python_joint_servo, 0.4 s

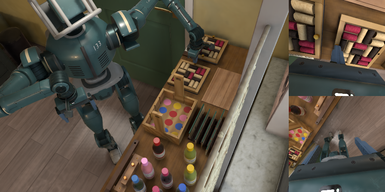R joints 115 39 -86 119 -63 97 -97, 333 -115 352, 0 0 -100, 0 -100 0, 110. L joints 87 130 -116 117 78 -65 25, 119 549 60, -2 0 -100, 58 -81 -2, 0. Torso joints 489. Base. Camera 968 6 1221, -55 13 -82, 42 90 -13
right.servo_j([2.007, 0.675, -1.498, 2.083, -1.101, 1.696, -1.691])
right.gripper.move(0.110)
left.servo_j([1.511, 2.261, -2.028, 2.034, 1.358, -1.128, 0.435])
left.gripper.move(0.000)
torso.move(0.489)
base.move(0.000, 0.000, 0.000)

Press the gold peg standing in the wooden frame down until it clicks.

right.servo_j([2.008, 0.671, -1.499, 2.080, -1.101, 1.696, -1.690])
left.servo_j([1.515, 2.247, -2.057, 2.017, 1.350, -1.104, 0.438])
